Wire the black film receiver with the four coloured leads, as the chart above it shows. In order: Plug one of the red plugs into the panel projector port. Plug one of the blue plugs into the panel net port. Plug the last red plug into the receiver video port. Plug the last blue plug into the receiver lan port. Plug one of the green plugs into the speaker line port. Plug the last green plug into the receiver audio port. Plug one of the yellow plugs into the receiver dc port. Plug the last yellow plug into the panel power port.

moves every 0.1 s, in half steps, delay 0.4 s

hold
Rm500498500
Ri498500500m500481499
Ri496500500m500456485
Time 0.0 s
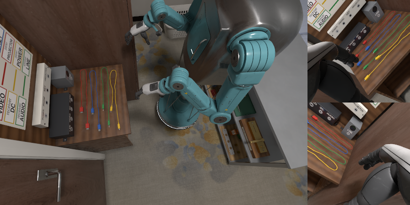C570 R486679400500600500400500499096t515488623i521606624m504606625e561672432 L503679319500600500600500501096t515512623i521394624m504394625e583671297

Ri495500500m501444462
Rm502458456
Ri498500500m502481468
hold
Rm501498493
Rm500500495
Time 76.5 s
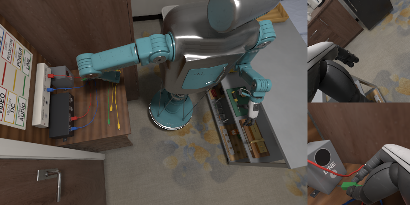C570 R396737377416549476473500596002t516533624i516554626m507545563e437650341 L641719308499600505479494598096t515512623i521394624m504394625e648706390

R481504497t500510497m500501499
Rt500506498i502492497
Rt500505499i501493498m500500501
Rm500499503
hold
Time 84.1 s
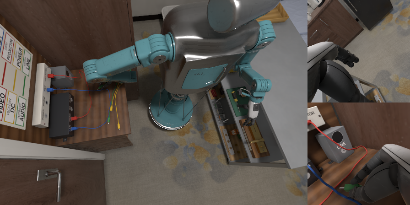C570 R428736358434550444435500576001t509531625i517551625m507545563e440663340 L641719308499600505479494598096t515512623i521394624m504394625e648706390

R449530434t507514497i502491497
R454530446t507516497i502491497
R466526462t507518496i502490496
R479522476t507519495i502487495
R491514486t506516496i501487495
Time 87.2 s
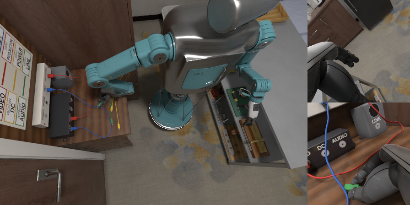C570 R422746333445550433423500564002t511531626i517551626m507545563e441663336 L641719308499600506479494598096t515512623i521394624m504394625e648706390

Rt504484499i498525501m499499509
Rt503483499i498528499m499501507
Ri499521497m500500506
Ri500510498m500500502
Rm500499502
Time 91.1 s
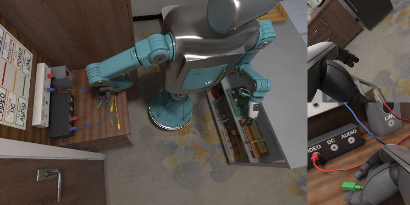C570 R423747334461550422410500544016t515524624i515567625m506543574e442665339 L641719308499600506479494598096t515512623i521394624m504394625e648706390

Rt499505500i500494500
Rt499505500i500494500
Rt499505500i500493500
Rt499505500i501493500
Rt499505500i501492499
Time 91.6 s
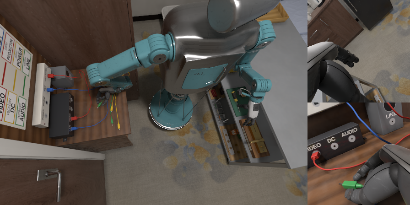C570 R423748334461549422410500544009t516528625i516562626m506543574e442665339 L641719308499600505479494598096t515512623i521394624m504394625e648706390

Rt499501500i501494499
Rt499505498i501493497
Rt499509497i501489496m500500497
Rt499512496i502487495
Rm500500497
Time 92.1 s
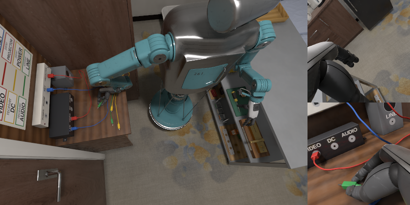C570 R423748334461549422410500544002t517533625i516556627m506543574e442665339 L641719308499600505479494598096t515512623i521394624m504394625e648706390

Rm500500497
Rm500500497
hold
Rm500500497
hold
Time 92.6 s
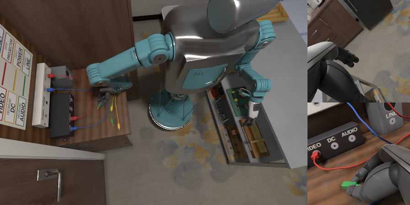C570 R423748334461550422410500544001t517533624i517555626m506544570e442666339 L641719308499600505479494598096t515512623i521394624m504394625e648706390

R500500500m500500497
R501486501500504500500
R501470501500508500500m500500497
R498452506500516500500t501507498i501491497m500501498
R491440516500524500500t501505499i500493498
R476446540500534500500m500501501
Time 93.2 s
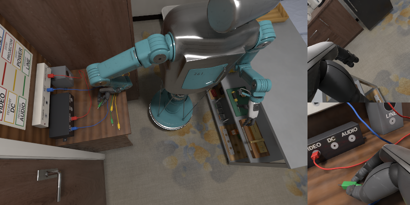C570 R423748334461550422410500545001t516534624i517555626m506544566e442665339 L641719308499600506479494598096t515512623i521394624m504394625e648706390

R462458565500544500500t501507498m500500502
R454468577500550500500t501506498i501494498
R451472580500550500500t501507498i501493498
R450486581500550500500t501508498i501491497
R448502583501548501500t501509498i502490497m500500499
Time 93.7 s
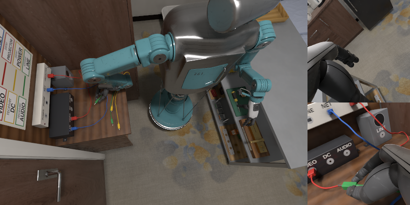C570 R419735340446550433422500563002t516533625i516555626m506545564e437653338 L641719308499600505479494598096t515512623i521394624m504394625e648706390

R450518581500544500500t500510497i502488496m500500498
R450528578500542500500t500511497i502487496
R448532574500538500500t500512496i502487495m500501498
R446532564501534499500t501512497
R443526540501524499500i502487495
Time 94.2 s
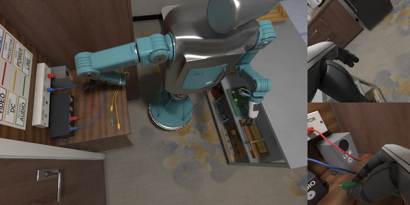C570 R405732362422550462456500590002t516533624i516555626m506544565e436647339 L641719308499600505479494598096t515512623i521394624m504394625e648706390

R444518515501512499500
R453512501
R466508496
R481504497500502500500t501510497i502491497
Rt500507498i501493498m500499501
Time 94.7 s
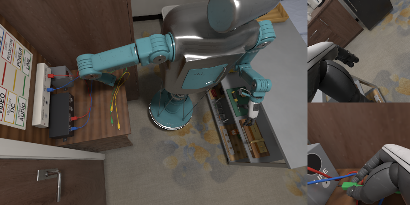C570 R389739379414550485483500599002t515532625i516554626m506545563e437651340 L641719308499600506479494598096t515512623i521394624m504394625e648706390

R499500499500500500500m500499502
Rm500499503
R500500500
hold
R497498500500502500500
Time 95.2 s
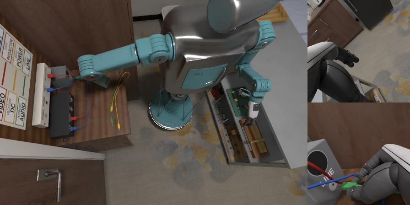C570 R385740378414550486484500599002t515532625i516555626m506545564e437652340 L641719308499600506479494598096t515512623i521394624m504394625e648706390

R490496499501508499500
R484496497500508497500
R484498497
R489500498
R491500498
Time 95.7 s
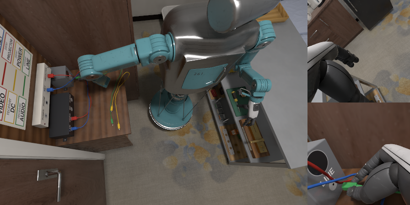C570 R384740378414550487485500599002t515532625i516555626m506544566e437652340 L641719308499600506479494598096t515512623i521394624m504394625e648706390

R493500499
R493500499
R493500499m500500501
Rt502508498i502491497
Rt502510498i502490497m500500499
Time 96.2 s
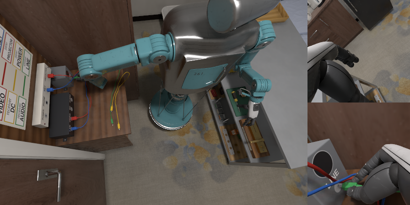C570 R381740378415551490488500599002t514532625i516555626m506544566e437651340 L641719308499600506479494598096t515512623i521394624m504394625e648706390

Rt502511497i502489496m500500498
Rt502512497i502488496m500500497
Rt502513496i502486495m500501498
Rt502516495i502483493
R494500498497502500500t504527489i505472486m500500501
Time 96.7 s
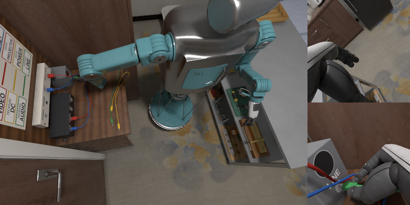C570 R381740378415551490488500599001t514533625i517555626m506544565e437651340 L642719308499600505479494598096t515512623i521394624m504394625e648706390

R493500499496504499500t506537482i508463478m500500501
R491498498494504500500i508463478m501500500
R488498495492504501500t506537482m500500499
R487498494493504499500i508462478
R484498494496502499500
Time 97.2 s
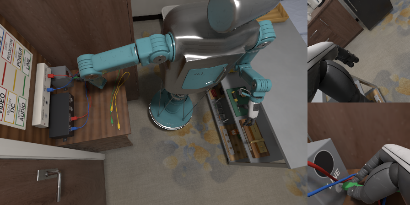C570 R380740378415551490489501599001t514534624i516554626m506545564e437651340 L641719308499600505479494598096t515512623i521394624m504394625e648706390

R483498493497500500500
R478498491
R475498489t508537482i508461477m500500499
R474498487
R477498487
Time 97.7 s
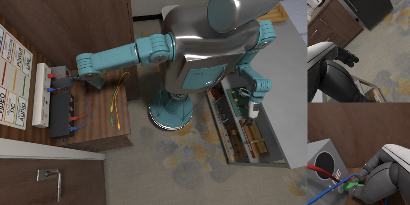C570 R379740377415552490493506600000t512535624i516554626m506545563e436649340 L642719308499600505479494598096t515512623i521394624m504394625e648706390

hold
hold
R482502490
R490502494503496503500
R494504498507492504500
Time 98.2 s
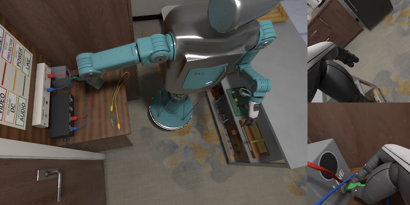C570 R378739377415552491493507600000t507537623i517555626m506545563e436649340 L642719308498600505480494598096t515512623i521394624m504394625e648706390

R494506498
R494504498503496500500
hold
hold
R501504499503496500500t512535484
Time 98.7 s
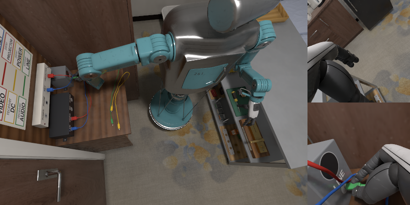C570 R378739377414551490491503600000t507536623i517554626m506545562e437650340 L642719308499600505479494598096t515512623i521394624m504394625e648706390

R507506501506496500500t511526490i505472486m500500503
R509506502t509508498i501493496m500499506
R507504501501498499500t508495500i498512500m500499511
Rt507494500i497515500
Rt505494500i498512499m500500503
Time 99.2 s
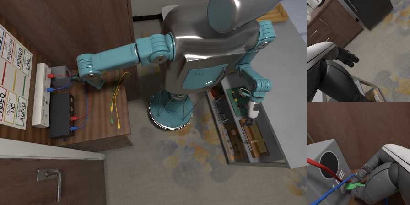C570 R378739377414551490490501599000t507535623i517553626m506545562e437651340 L641719308499600505479494598096t515512623i521394624m504394625e648706390

Ri499508499m500500502
Rt500499501
hold
Rt499501500
Ri499501500
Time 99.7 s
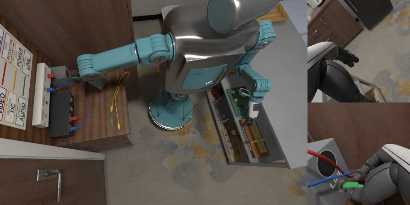C570 R379740377415551490488500599011t516529624i515565625m506544573e437651340 L641719308499600505479494598096t515512623i521394624m504394625e648706390

hold
Ri499500500
Ri500499501
hold
Ri500499501
R500502500501498501500t500498500i500501500
R500502500507498501500
R501502499513496503500t500499500
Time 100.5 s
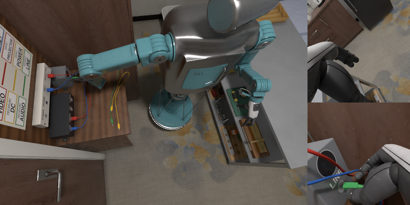C570 R379740377415551490488500599011t515529624i515566625m506543574e437651340 L641719308499600506479494598096t515512623i521394624m504394625e648706390

R501502496519494506500
R501502496522494506500
R500502497520494504500
R500502497516496503500
R500502497511496502500
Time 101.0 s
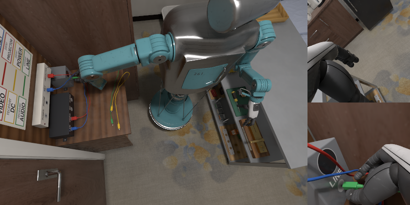C570 R380740377414550493485489598013t515527624i515566625m506543574e437654340 L641719308499600506479494598096t515512623i521394624m504394625e648706390

R500500497506498502500
Ri500500501
Ri500499500
Ri500499500
hold
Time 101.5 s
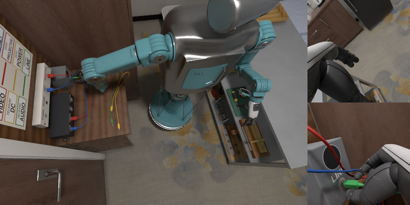C570 R379740376413549495482478596013t515527624i515567625m506543574e439658340 L641719308499600506479494598096t515512623i521394624m504394625e648706390

hold
Rt500502500i500497500
Rt500504500i500495500
Rt500504500i500495500
Rt500504500i500495500
Rt500504500i501495500
Rt500504500i501494500
Rt500504500i500499500
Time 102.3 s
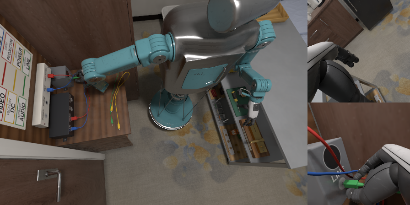C570 R380740376413548495483478596007t515530624i515562626m506543574e439658340 L641719308499600506479494598096t515512623i521394624m504394625e648706390

Rt500501500i500497499
Rt500505499i501492498m500500499
Rt501509497i502488496m500500497
Rt501511497i502487496
Rm500500497
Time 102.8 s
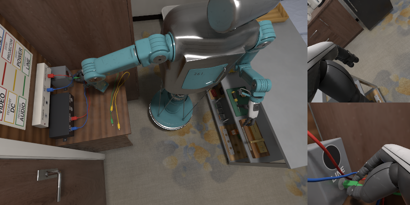C570 R380740376413548495483478596002t515534625i516558626m506543574e439658340 L641719308499600506479494598096t515512623i521394624m504394625e648706390

Rm500500497
Rt501511497i502488496m500500497
Rm500500497
hold
Ri502487496m500500497
hold
Rt502520493i504479491m500500497
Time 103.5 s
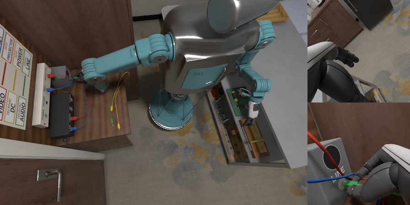C570 R380740376413548495483478596001t515535625i516556626m506544568e439658340 L641719308499600505479494598096t515512623i521394624m504394625e648706390

R497502500497502500500t504532485i507467482m500501498
R496500499494502500500t505537481i508463478m500501498
R494500498493504499500
R490500496493504499500m500500499
R487500497493502499500m500500499
R484498494i508463478
R480498493497500500500
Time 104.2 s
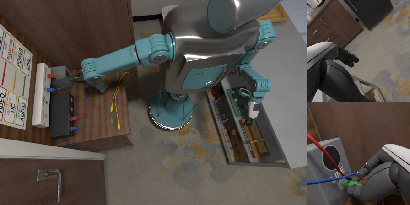C570 R379740376413548496485481597000t515535624i516555626m507545564e438657340 L642719308499600505479494598096t515512623i521394624m504394625e648706390

R477500490
R472500489
R472500489
R474498487
R482502490
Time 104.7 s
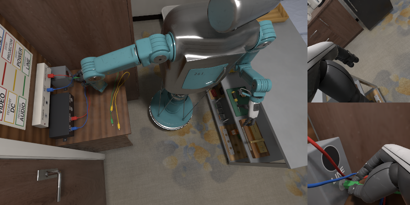C570 R379740376413549496486485598000t513536624i516556626m507545563e438656340 L642719308498600505480494598096t515512623i521394624m504394625e648706390

hold
R497502495501498501500
R503502500507494501500
R504502501507494501500
hold
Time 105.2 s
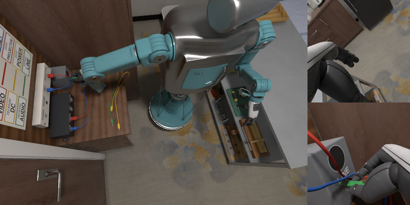C570 R376740376413549496487484598000t512537624i516556626m507545563e438656340 L642719308499600505479494598096t515512623i521394624m504394625e648706390

R504502498
hold
hold
R508502499504498498500t506533484i507465481
R513504501507496498500t504517493i503481491m500499504
R514504502t502499499i500501498m500497506
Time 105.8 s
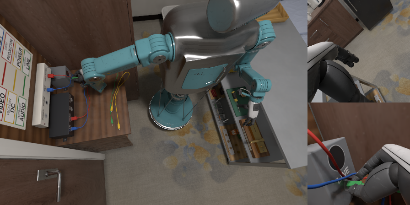C570 R377740376412548495484481597000t513536624i516556626m507545563e439658340 L641719308499600505479494598096t515512623i521394624m504394625e648706390

Rt502493500i500508499m500499506
Rt500493500i499509499
R503500500t500493501i499509500m500500502
Rt500497501i499504501m500500502
Ri500500501m500500502
Rt500501500m500500502
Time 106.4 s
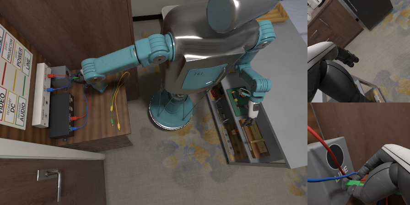C570 R378740376413549495483478596004t515532624i516560625m507543569e439658340 L641719308499600506479494598096t515512623i521394624m504394625e648706390

Rm500500502
Rm500500502
hold
hold
R503500500504500501500t500499500i500501500e504508493
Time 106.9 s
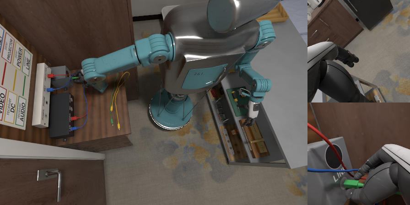C570 R378740376413549495483478596010t515528624i515565626m507543573e439658340 L641719308499600506479494598096t515512623i521394624m504394625e648706390

R503500500509500502500
hold
hold
hold
Rt500505500i500494500
hold
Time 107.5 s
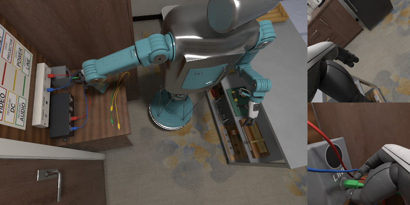C570 R379740376412548497483474595011t515528624i515565626m507543574e439659339 L641719308499600506479494598096t515512623i521394624m504394625e648706390

Rt500505500i500493500
Rt500505500i501493500
Rt500505500i501493500
Rt500505500i500498499
Rt500504499i501493498
Rt501509497i502488496m500500498
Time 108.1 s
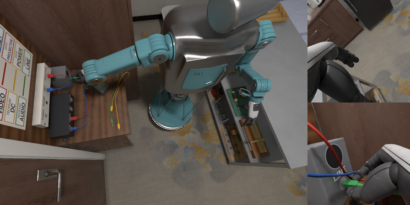C570 R379740376412548497483474595002t515534625i516558626m507543574e439660339 L641719308499600506479494598096t515512623i521394624m504394625e648706390

Rt501513496i503484495m500500497
Rm500500497
Rm500500497
Rm500500497
Rm500500497
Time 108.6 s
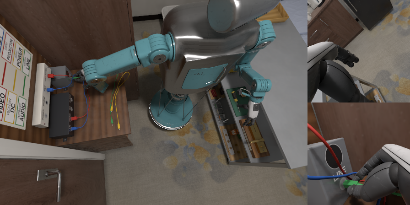C570 R379740376412548497483474595000t515535625i516557626m507543572e439660339 L641719308499600505479494598096t515512623i521394624m504394625e648706390

hold
Rm500500497
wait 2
R499500499497500500500t502521492i503476490m500501498
R499500499494502500500t504532485i506465482
R496500499493504499500t505537481i507461477
R494500498493504499500m500501499
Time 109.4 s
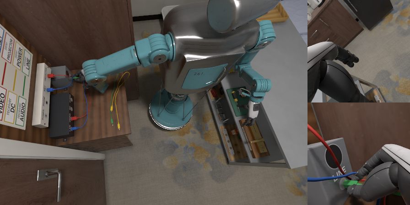C570 R379740376412548497483474595000t515535625i517557626m507543566e439660339 L641719308499600505479494598096t515512623i521394624m504394625e648706390

R491500495493504499500
R488500495494502500500i508461477
R485500492t506537481m500500499
R483500493
R481500491
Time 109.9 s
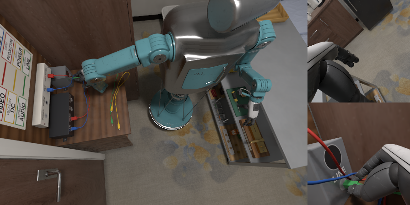C570 R379740376412548498486480597000t514536624i516556626m507545564e439658339 L642719308499600505479494598096t515512623i521394624m504394625e648706390

R481500491
R482500490
R482500490
hold
R485500490
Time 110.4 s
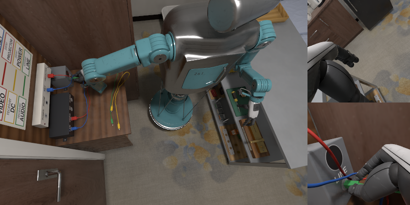C570 R378740376412548498487481597000t513537624i516556627m507545563e439658339 L642719308498600505480494598096t515512623i521394624m504394625e648706390

R491502495504496501500
R496502499507494501500
R496502499507494501500
hold
hold
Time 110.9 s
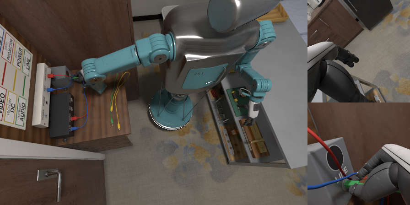C570 R378740376412548498487480597000t513537624i516557627m507545563e439658339 L642719308499600505479494598096t515512623i521394624m504394625e648706390

R500500500500500500500
hold
R499502499
hold
R500500500
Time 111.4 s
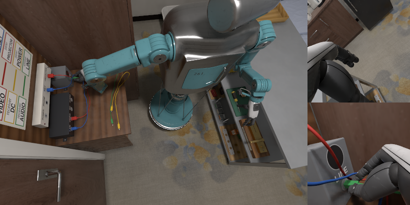C570 R378740376412548498485477596000t514537624i516556627m507545563e439659339 L641719308499600505479494598096t515512623i521394624m504394625e648706390

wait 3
Rt506536482i508462479
R499500499t505531485i507465481m500500501
R497500497500498500500t503514494i503483492m500500504
R494500498t501495500i499506499m499499509
Rt501490500i499512499m499499509
Rt501489500i499512499
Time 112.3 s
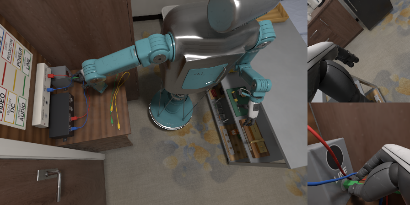C570 R378740376412548498485477596000t514536624i516556627m507545563e439659339 L641719308499600505479494598096t515512623i521394624m504394625e648706390

Ri500510499m500499503
R500500500t500497500i500503500m500500502
hold
Rt500501501
Rt500501500i500499500
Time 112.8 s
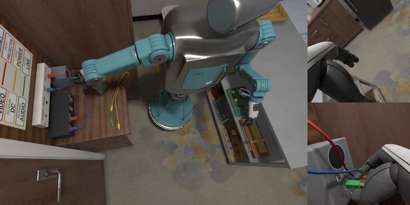C570 R377740376412548497484477596015t515526624i515568625m506544573e439659339 L641719308499600506479494598096t515512623i521394624m504394625e648706390

Rt500501500i500499500
hold
R507498501
R516496503
R527488505
R537482506
R543476506
R543474506
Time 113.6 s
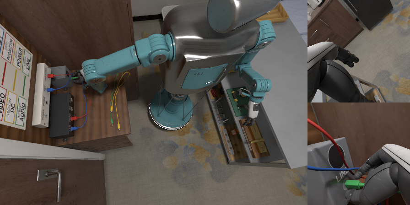C570 R379740376412548497484477596014t515526624i516568625m506544574e439658339 L641719308499600506479494598096t515512623i521394624m504394625e648706390

R539474505
R533476502
R526480501
R517486502
R510490501
